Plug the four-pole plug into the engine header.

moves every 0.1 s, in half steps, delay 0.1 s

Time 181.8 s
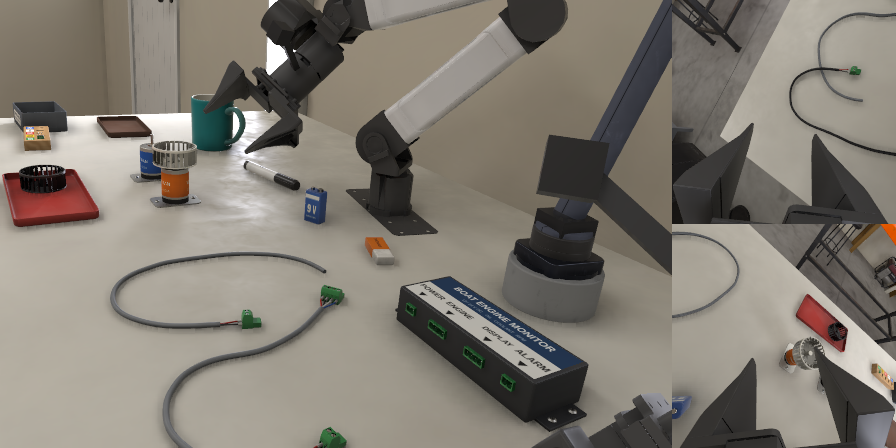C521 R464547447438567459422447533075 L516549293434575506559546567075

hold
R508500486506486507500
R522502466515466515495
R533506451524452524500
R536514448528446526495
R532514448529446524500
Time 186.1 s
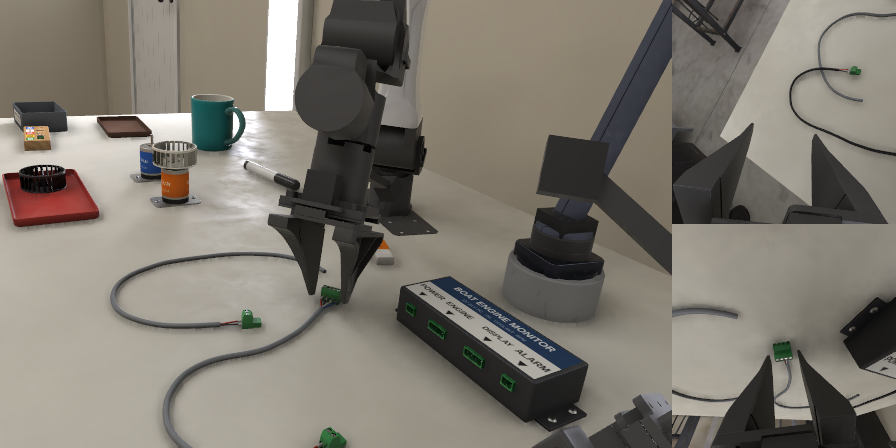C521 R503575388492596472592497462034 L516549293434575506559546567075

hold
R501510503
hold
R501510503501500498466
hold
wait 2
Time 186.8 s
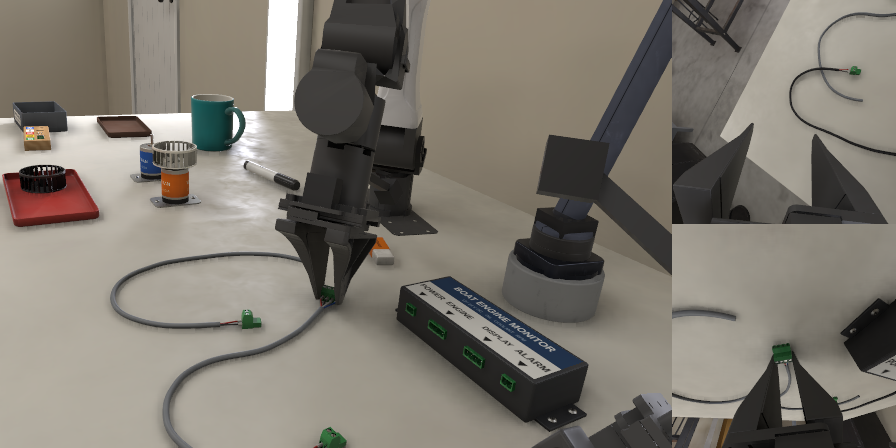C521 R503575388492596472592496462019 L516549293434575506559546567075

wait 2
R511486485503504499500
R522466466502510501500
R526466450501522503500
R531482446503532503500
R531496446504540502500
R530500448504542502500
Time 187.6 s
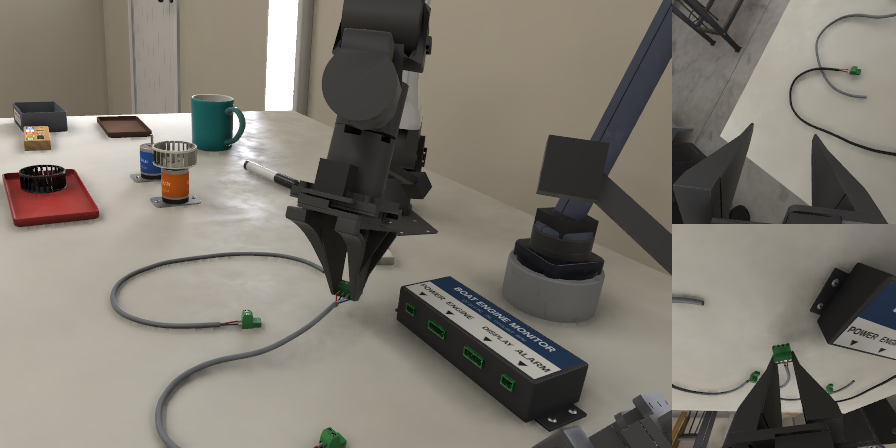C521 R508570379487596475584497446019 L516549293434575506559546567075

R528502451503542503500
R530504452505542504500
R532504453505542502500
R535502456504540502500
R534502473503530503500
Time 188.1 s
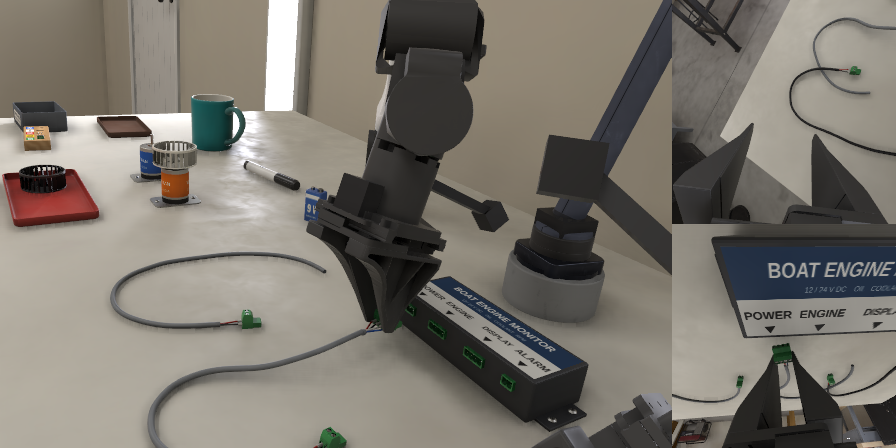C521 R515570366478596482560499420019 L516549293434575506559546567075

R531500490503518503500
R524500504504508502500
R515498511
R507498510
hold
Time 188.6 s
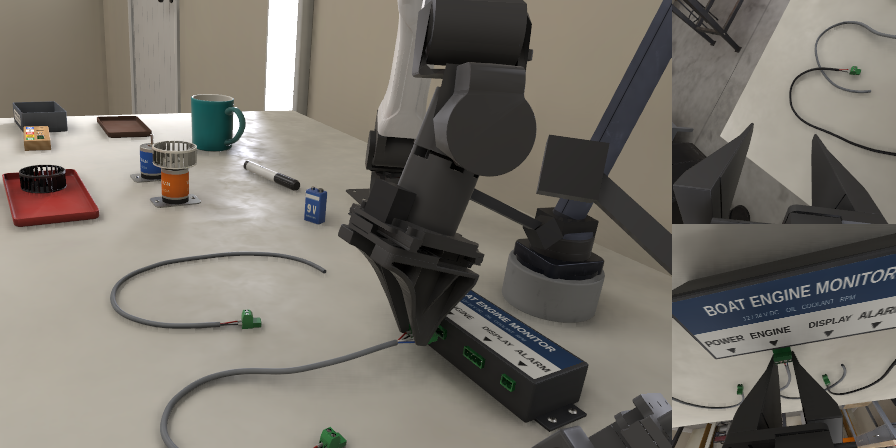C521 R521569365476596486550500413019 L516549293434575506559546567075

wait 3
R504498511503500503500
R508500512505500504500
R510500513
R510500513505502502500
R511500516507500499500
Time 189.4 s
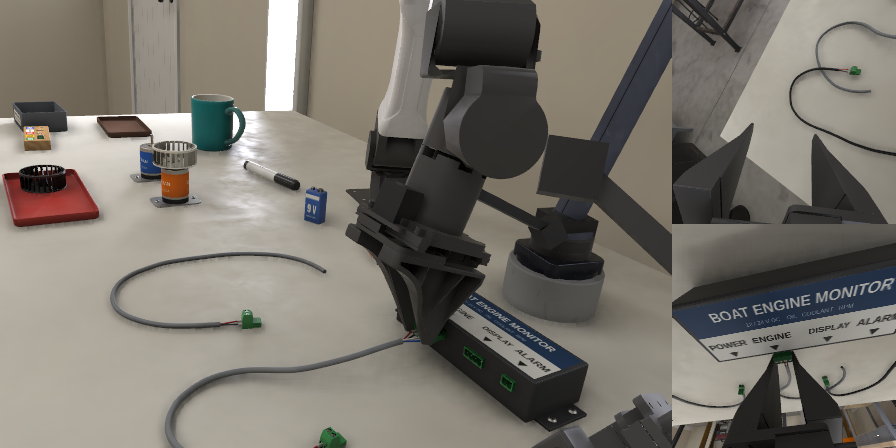C521 R522570365475596487550501414019 L516549293434575506559546567075

R515500520509498495500
R526502529512496492500
R536504538516496488500
R552506551520492480500
R567506562523490473500
R572506569526490472500
R575506573528490471500
R577506573529490469500
hold
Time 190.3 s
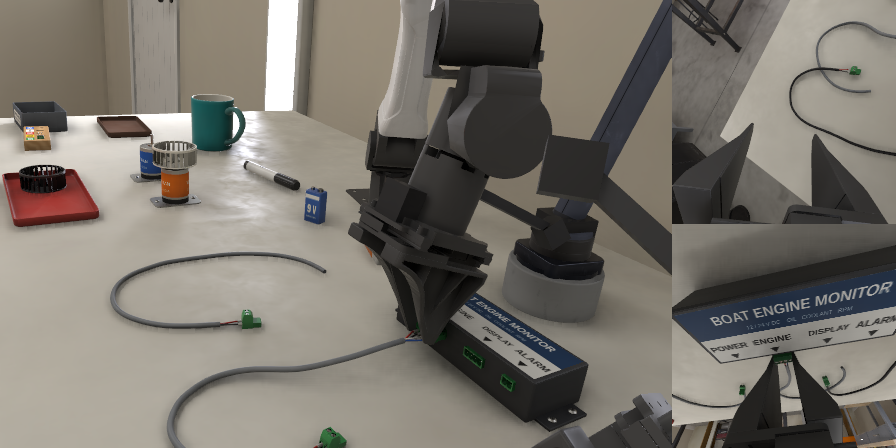C521 R523569366475596487550501413019 L516549293434575506559546567075

hold
R549504548518494479500
R524500524507496490500
R514498517503496493500
R511498520503498493500
R512494518503498493500
R513494519
R525496527509496489500
R538498537515494485500
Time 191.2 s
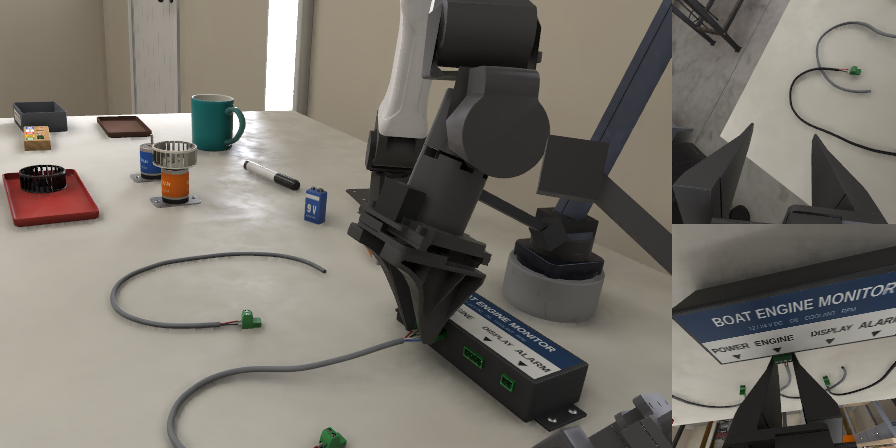C521 R522570366475596486550500413019 L516549293434575506559546567075

R554500552522492479500
R569502566527490473500
R576502571529490469500
R579504574532490468500
R579504574
hold
hold
R551500547520494478500
R526496525509496489500
R516494518508498492500
R511492520508498492500
R512490523508498492500
R514490524
R526494531511496490500
R538498538515494485500
R555500553520492478500
R571502566527490473500
R578502571531490470500
R581502575532490468500
R581502575
hold
hold
R553500549520494478500
R525496527509496489500
R517492521506498492500
R513490519505498493500
R513490521
hold
hold
R508488517503498497500
R503486512503500499500
R504486511
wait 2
R523488521507496490500
R541492536514494484500
R557496549519492478500
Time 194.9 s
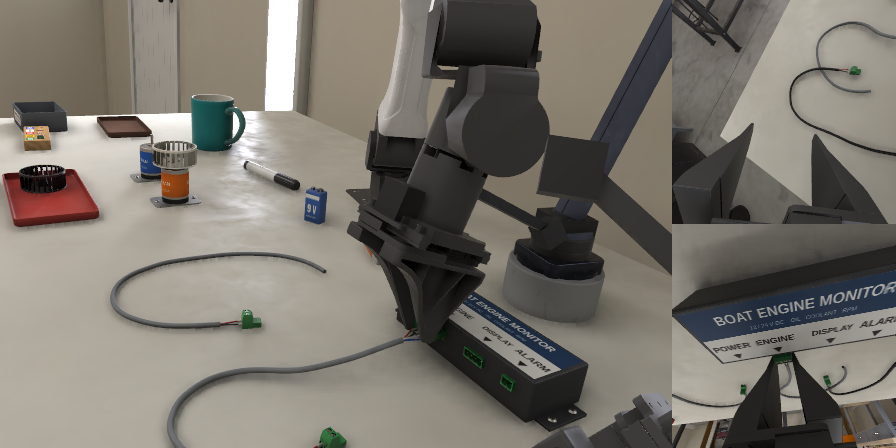C521 R523570367475596487550501414019 L516549293434575506559546567075

R571500562526490472500
R577500569528490471500
R578500571529490469500
R580502572
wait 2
R604504596539488461500
R627504619550486452500
R642500639556484444500
R655496654562482440500
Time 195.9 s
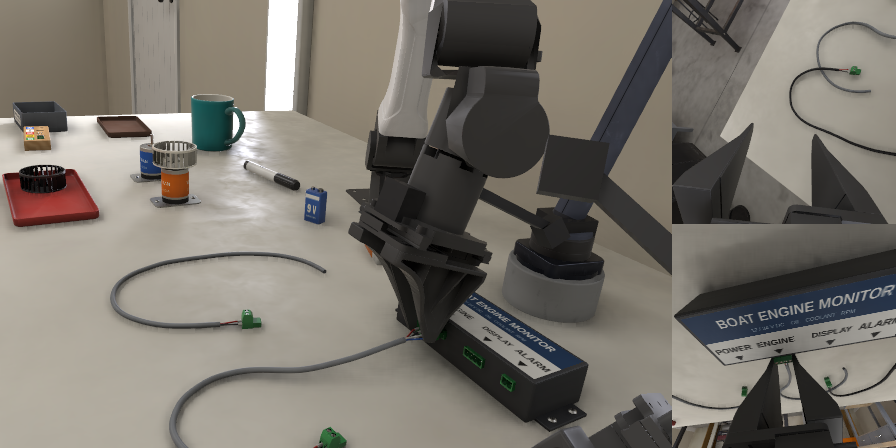C521 R524570368477597488550501414019 L516549293434575506559546567075

R664494664568482436500
R665494667568484434500
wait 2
R635500634557484446500
R609504605545486457500
R586506577534488467500
R562508552523490477500
R538504528512494488500
R513500506503496499500
R486496487494500508500
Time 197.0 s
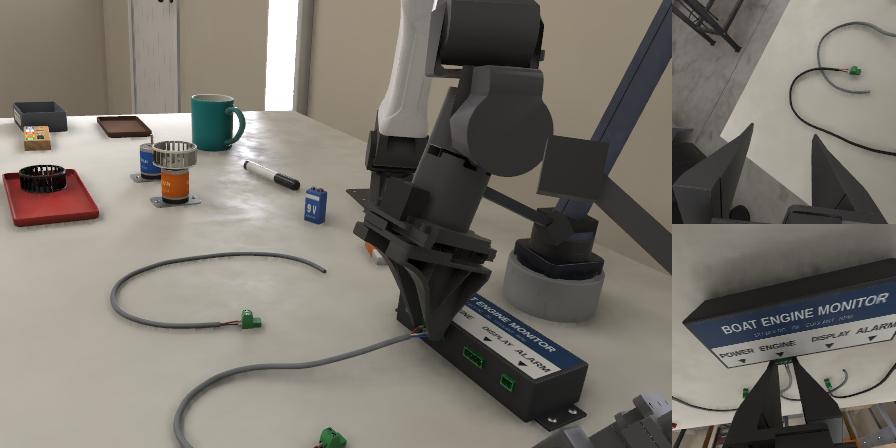C521 R524569367477596487549500413019 L516549293434575506559546567075

R465490469486504516500
R463490466484504517500
R466488468
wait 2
R483494484491502509510
R499500497499500502514
R500500500
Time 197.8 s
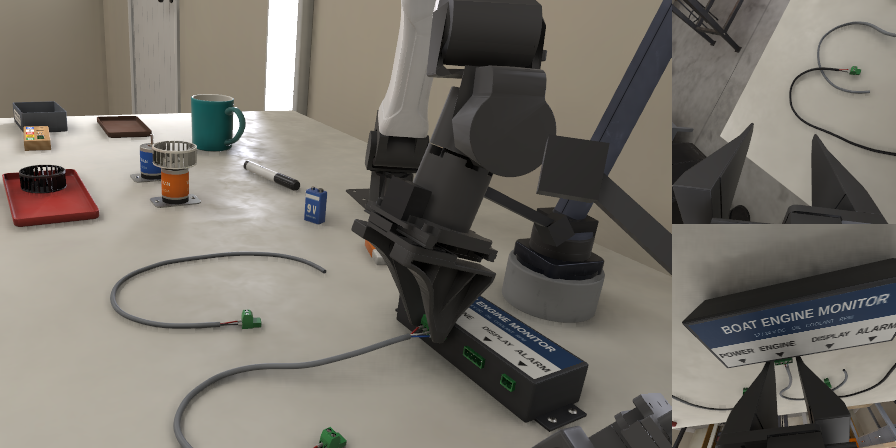C521 R524570367476596487549500413033 L516549293434575506559546567075

R496494498499500502504
R487468494497502503500
R483434490495500507510
R482402486491500511500
R484386486487498514505
